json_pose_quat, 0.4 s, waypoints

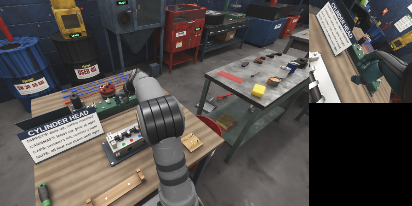R 562 -60 199, 0 0 -100, 92 38 0, 32, tips 13 17 104, 20 62 105, 5 61 105. Base. Camera 11 113 696, 64 -41 -65, -54 -84 0
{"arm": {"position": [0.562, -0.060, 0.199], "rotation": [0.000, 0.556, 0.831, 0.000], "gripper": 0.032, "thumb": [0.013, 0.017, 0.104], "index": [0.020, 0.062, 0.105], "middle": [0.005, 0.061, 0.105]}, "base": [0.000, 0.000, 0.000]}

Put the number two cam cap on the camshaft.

{"arm": {"position": [0.531, -0.237, 0.151], "rotation": [-0.001, 0.399, 0.917, 0.000], "gripper": 0.035, "thumb": [0.013, 0.016, 0.104], "index": [0.020, 0.063, 0.105], "middle": [0.005, 0.063, 0.105]}}
